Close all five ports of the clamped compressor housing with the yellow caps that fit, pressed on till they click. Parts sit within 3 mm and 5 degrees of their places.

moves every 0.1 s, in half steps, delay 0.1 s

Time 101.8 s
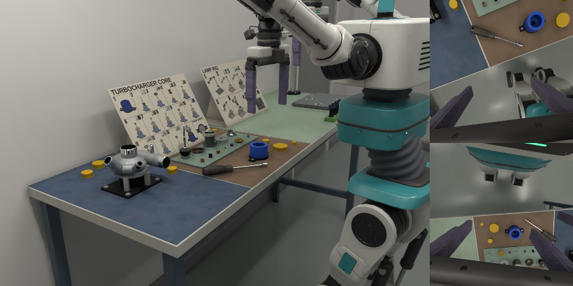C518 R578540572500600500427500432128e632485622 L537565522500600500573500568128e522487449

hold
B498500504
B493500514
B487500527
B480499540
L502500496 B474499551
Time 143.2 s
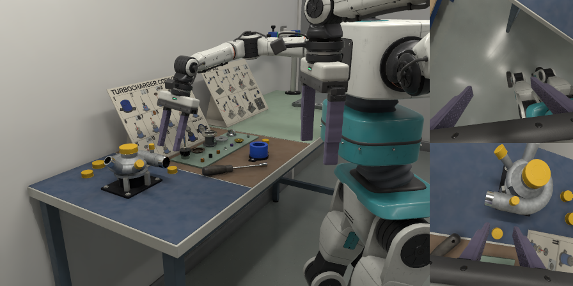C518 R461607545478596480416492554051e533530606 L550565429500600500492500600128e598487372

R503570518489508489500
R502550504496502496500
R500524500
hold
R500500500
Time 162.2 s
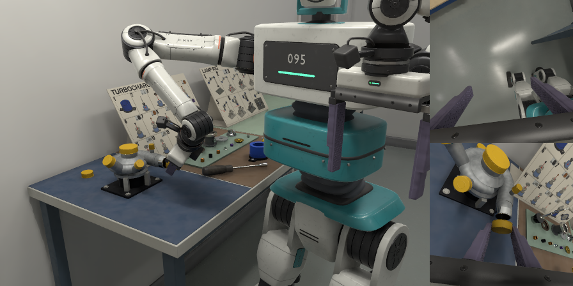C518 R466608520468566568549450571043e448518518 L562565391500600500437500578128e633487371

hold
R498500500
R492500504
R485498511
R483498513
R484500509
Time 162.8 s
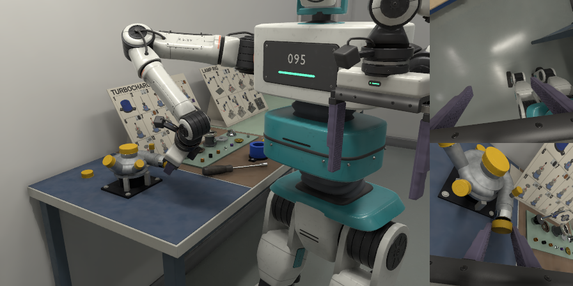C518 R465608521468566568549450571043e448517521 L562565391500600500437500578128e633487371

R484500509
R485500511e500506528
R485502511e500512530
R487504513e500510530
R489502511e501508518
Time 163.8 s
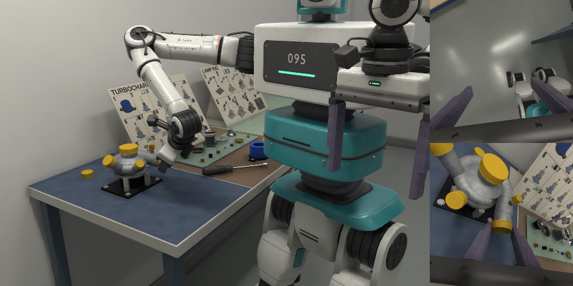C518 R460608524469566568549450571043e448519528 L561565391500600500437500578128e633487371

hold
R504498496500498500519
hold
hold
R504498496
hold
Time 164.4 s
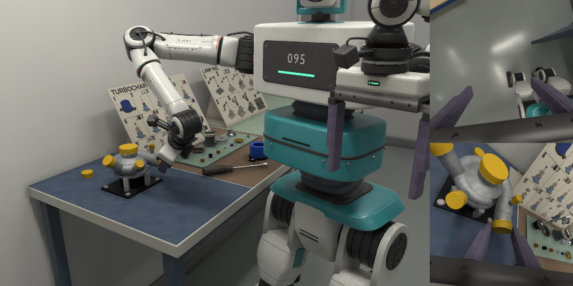C518 R461608524468566568549450571053e448519528 L561565391500600500437500578128e633487371

hold
R506500496
R515500489
R531500474498500498500
R544498457496500494500
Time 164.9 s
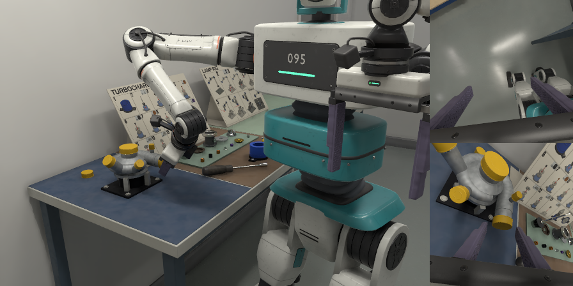C518 R463608522468566568549450572062e448519525 L562565391500600500437500578128e633487371

R551496441491500488500
R554496429487500481500
R552496427485500477500
R548494431485502477500e503492480
R541496442487502479500e503490484
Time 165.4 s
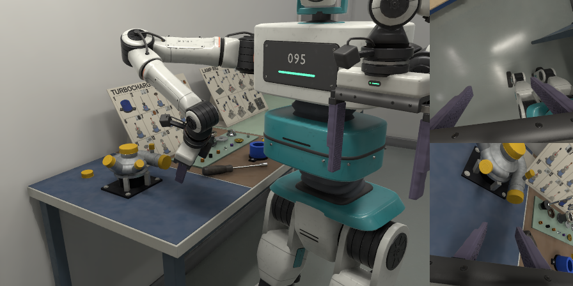C518 R477607505478577560541451577062e448520515 L562565391500600500437500578128e633487371

R530498456489500485500
R517498475493500490500
R505498490
hold
hold
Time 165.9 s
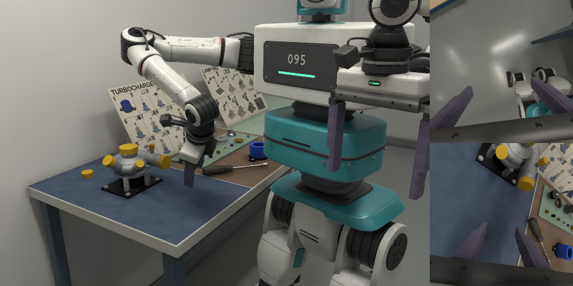C518 R483606497486582555537452580062e449519512 L562565391500600500437500578128e633487371

hold
hold
hold
hold
hold
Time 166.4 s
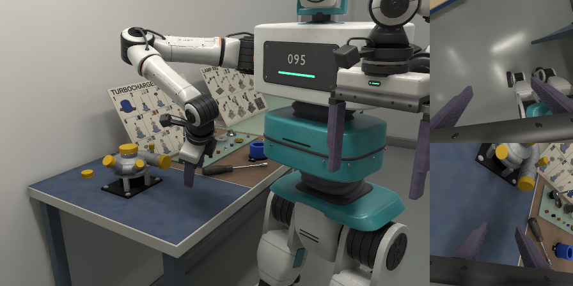C518 R483606497486582555537452580062e449519512 L562565391500600500437500578128e633487371

hold
hold
hold
hold
hold
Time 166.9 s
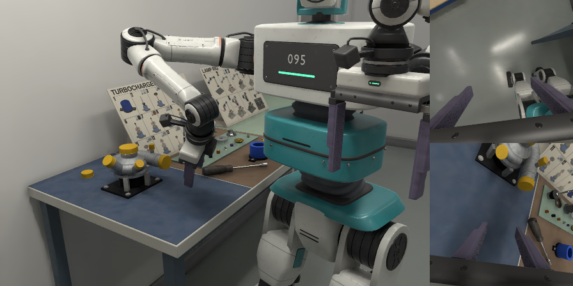C518 R483606497486582555537452580062e449519512 L562565391500600500437500578128e633487371

done
